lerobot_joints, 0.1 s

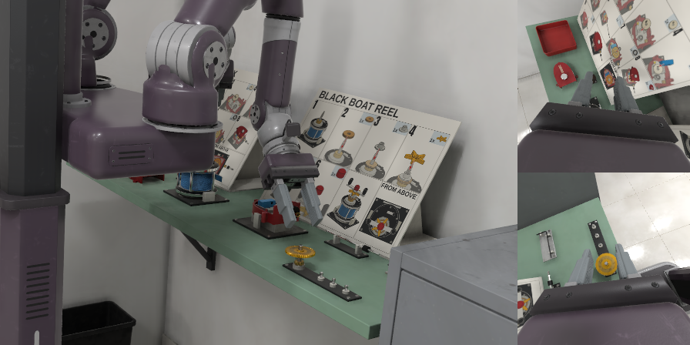R joints -21 39 29 116 -61 45 5, 286 -247 100, -15 -71 -69, -98 21 -1, 42. L joints -7 18 22 123 -95 41 -24, 425 289 217, 35 61 -71, 87 -50 -1, 40. Torso joints 712. Base. Camera -615 -1272 511, 59 77 -24, 80 -59 8
{"right_j1.pos": -21.3, "right_j2.pos": 39.2, "right_j3.pos": 28.7, "right_j4.pos": 116.2, "right_j5.pos": -60.6, "right_j6.pos": 44.6, "right_j7.pos": 5.5, "right_grip.pos": 45, "left_j1.pos": -7.2, "left_j2.pos": 17.6, "left_j3.pos": 22.3, "left_j4.pos": 123.3, "left_j5.pos": -94.9, "left_j6.pos": 40.8, "left_j7.pos": -24.3, "left_grip.pos": 43, "t1.pos": 711.9, "forward.pos": 0.0, "left.pos": 0.0, "turn_left.pos": 0.0}

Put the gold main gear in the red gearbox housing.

{"right_j1.pos": -20.8, "right_j2.pos": 39.9, "right_j3.pos": 29.1, "right_j4.pos": 115.5, "right_j5.pos": -61.4, "right_j6.pos": 43.9, "right_j7.pos": 5.9, "right_grip.pos": 20, "left_j1.pos": -7.3, "left_j2.pos": 17.7, "left_j3.pos": 22.3, "left_j4.pos": 123.3, "left_j5.pos": -94.9, "left_j6.pos": 40.8, "left_j7.pos": -24.4, "left_grip.pos": 42, "t1.pos": 711.9, "forward.pos": -0.1, "left.pos": 0.0, "turn_left.pos": 0.0}
